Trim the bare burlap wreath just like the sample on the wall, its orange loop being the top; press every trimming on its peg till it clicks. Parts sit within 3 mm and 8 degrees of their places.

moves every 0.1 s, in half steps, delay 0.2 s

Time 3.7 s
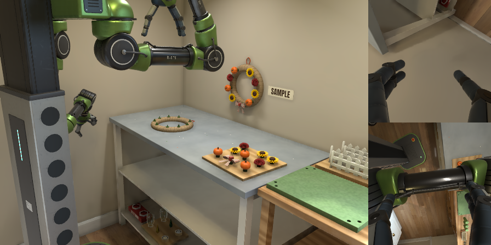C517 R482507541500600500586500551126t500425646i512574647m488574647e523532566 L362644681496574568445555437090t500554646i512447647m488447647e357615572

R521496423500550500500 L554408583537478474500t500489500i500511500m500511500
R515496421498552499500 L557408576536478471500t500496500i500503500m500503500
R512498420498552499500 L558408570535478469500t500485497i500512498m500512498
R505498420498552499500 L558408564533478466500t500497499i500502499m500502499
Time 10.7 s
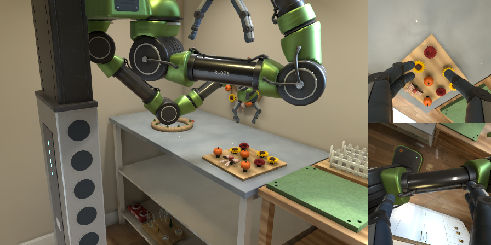C517 R522507451499600501590501456126t500425646i512574647m488574647e565530431 L571604594500600500598500480054t500536645i512465647m488465647e480589578

hold
hold
hold
hold
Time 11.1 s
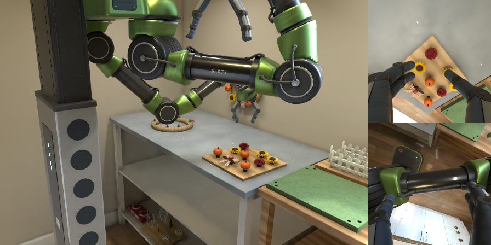C517 R521506453499600500590501456126t500425646i512574647m488574647e565530431 L570604595500600500598500480054t500536645i512465647m488465647e480589579

hold
hold
hold
hold
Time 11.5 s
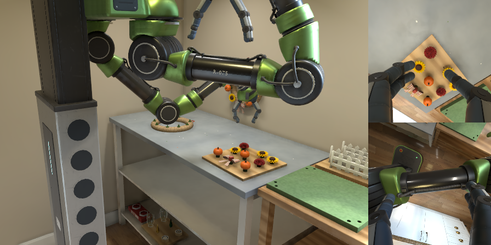C517 R521506452499600500590501456126t500425646i512574647m488574647e565531430 L571604595500600500598500480054t500536645i512465647m488465647e480589578

hold
L503536505
L505574510
L505608512
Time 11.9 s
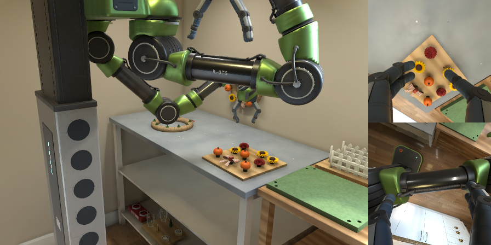C517 R521507452499600500590501456126t500425646i512574647m488574647e565531430 L571604595500600500598500480054t500536645i512465647m488465647e480589578

L502616507
L499602504
L496580501
L496548499
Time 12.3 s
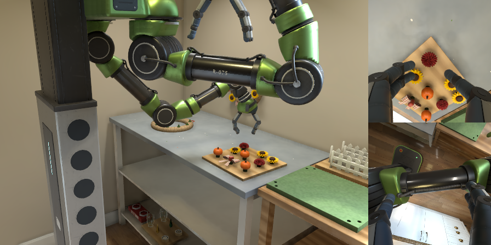C517 R521506452499600500590501456126t500425646i512574647m488574647e565531431 L572620596499600500598501480054t500536645i512465647m488465647e477592578

hold
hold
hold
hold
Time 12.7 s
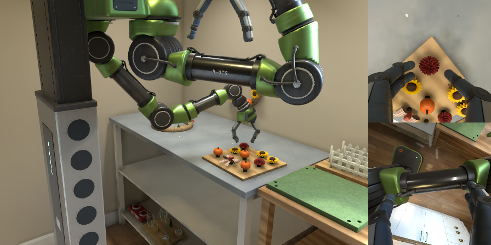C517 R521506452499600500590501456126t500425646i512574647m488574647e565531430 L572628596500600500598500480054t500536645i512465647m488465647e474595577

L498522501
L498544501501500498500
L498546499
hold
hold
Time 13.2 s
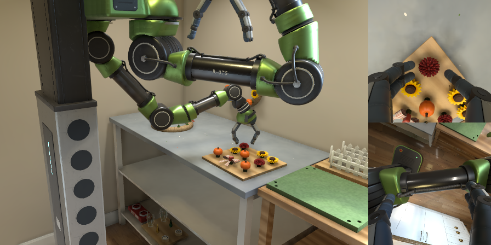C517 R521506452499600500590501456126t500425646i512574647m488574647e565531431 L572631596500600500598500480054t500536645i512465647m488465647e474595577

hold
hold
L498498501
Lt500495500i500505500m500505500
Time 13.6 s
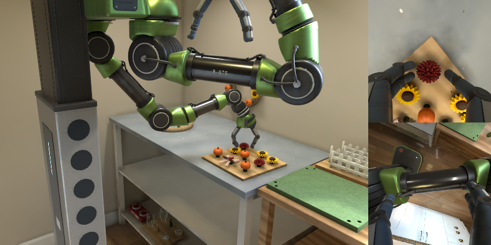C517 R521506452499600500590501456126t500425646i512574647m488574647e565531430 L572635596500600500598500480054t500536645i512465647m488465647e473596577

hold
Lt500495500i500505500m500505500
Lt500495500i500505500m500505500
Lt500495500i500505500m500505500
Lt500495500i500505500m500505500
Lt500499500i500501500m500501500
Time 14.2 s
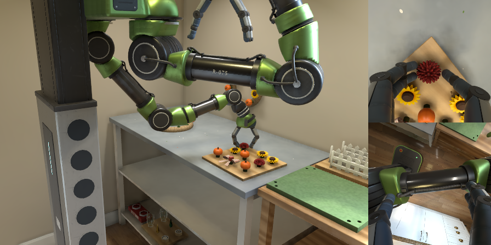C517 R521506452499600500590501456126t500425646i512574647m488574647e565531431 L572635596500600500598500480043t500531645i512471647m488471647e473596577

hold
L498482501
L498452501
L491424508
L485412516500498500500
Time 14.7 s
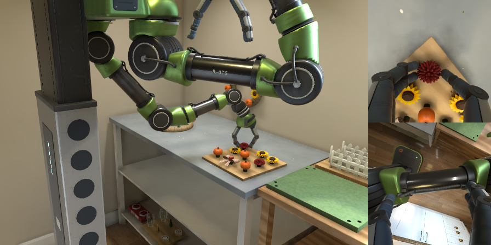C517 R521506452499600500590501456126t500425646i512574647m488574647e565531431 L572634596500600500598500480041t500530646i512472647m488472647e473596577

L471414533500496500500
L460426550500494500500
L446442569500492500500
L435460585499490502500
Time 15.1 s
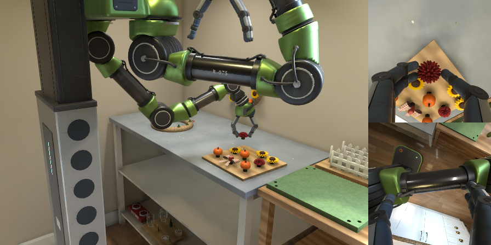C517 R521507452499600500590501456126t500425646i512574647m488574647e565531430 L570620599501600500598499481040t500529646i512472647m488472647e474595578

L424474598499488502500
L417486609499486502500
L413494614500484500500t500498499i500502499m500502499
L411498615500484500500
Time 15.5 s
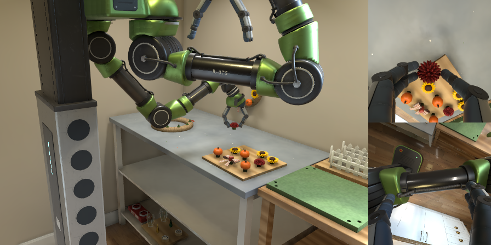C517 R521506452499600500590501456126t500425646i512574647m488574647e565531431 L560614613501600500599499487040t500529646i512472647m488472647e471596583

L411498615500484500500
L411498615500484500500i500501500m500501500
L411500615499484502500
L411500615500484500500
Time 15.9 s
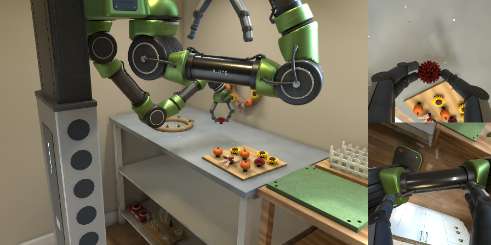C517 R521506452499600500590501456126t500425646i512574647m488574647e565531430 L548614630501600500600499495039t500529645i512473646m488473646e464598590

L410498617502484501500
L410498617502484501500t500499500
L411498615502484501500
L411500615500484500500
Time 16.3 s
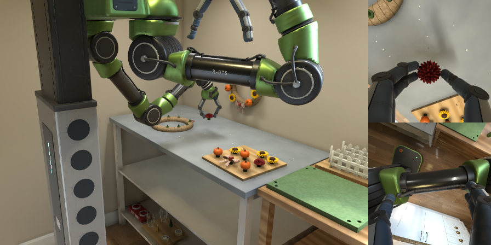C517 R521506452499600500590501456126t500425646i512574647m488574647e565531430 L532614651501600500600499505039t500529645i512472647m488472647e458598597

L409500615500484500500
L409500615500484500500
L411498615500484500500
L411498615500484500500
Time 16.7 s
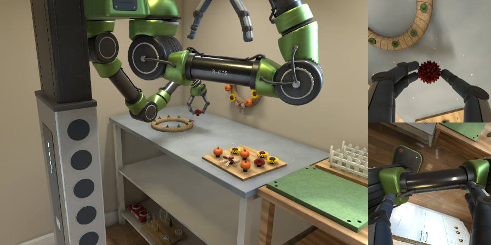C517 R521506452499600500590501456126t500425646i512574647m488574647e565531430 L520614667501600500599499513039t500529645i512473647m488472647e453597605

L411498615502486501500
L411498615502486501500
L411498615502486501500
L411498615500486500500
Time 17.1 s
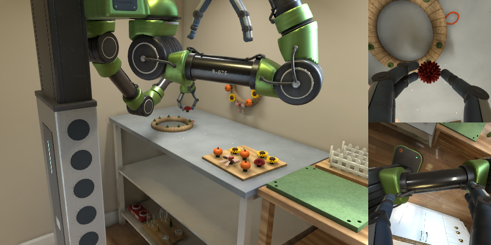C517 R521506452499600500590501456126t500425646i512574647m488574647e565531430 L504614689500600500598500522039t500529645i512473647m488472647e448593615

L411500613500486500500
L411500613502488501500
L419500601502488501500
L433502584502490501500
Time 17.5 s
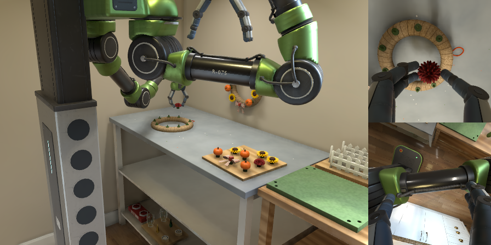C517 R521506452499600500590501456126t500425646i512574647m488574647e565531430 L491614708500600499595500530039t500529645i512473647m488473647e443586625

L453502559
L473500534
hold
hold
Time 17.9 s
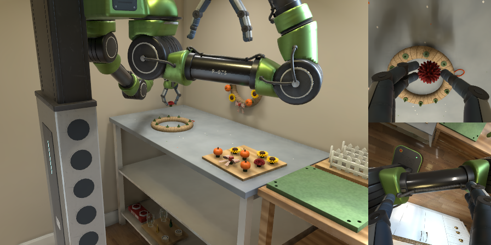C517 R521506452499600500590501456126t500425646i512574647m488574647e565531430 L480614721500600500594500535039t500529645i512473647m488473647e439577634

hold
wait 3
L499500498
L499500496
hold
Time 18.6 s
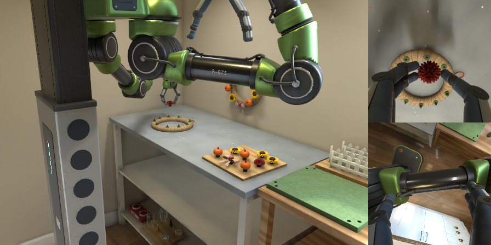C517 R521506452499600500590501456126t500425646i512574647m488574647e565531430 L480614722500600500594500535039t500529645i512473647m488473647e439576635

hold
hold
L492514498
L487532496
L485552495
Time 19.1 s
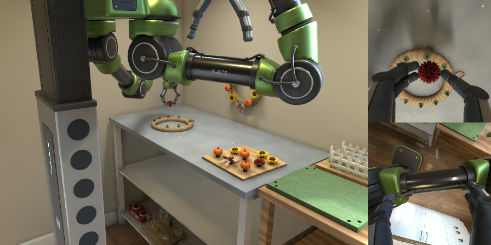C517 R521506452499600500590501456126t500425646i512574647m488574647e565531430 L480615722500600500594500535039t500529645i512473647m488473647e439576635

L489562497
L494560498
L498554499
L498542499
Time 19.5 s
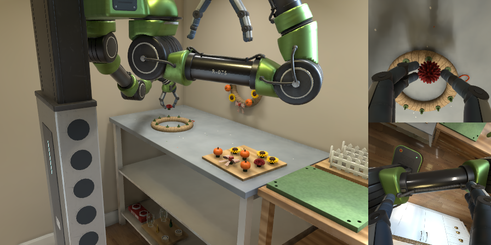C517 R521506452499600500590501456126t500425646i512574647m488574647e565531430 L478621721500600500594500535039t500529645i512473647m488473647e438578633

L498532499
hold
hold
L499502498
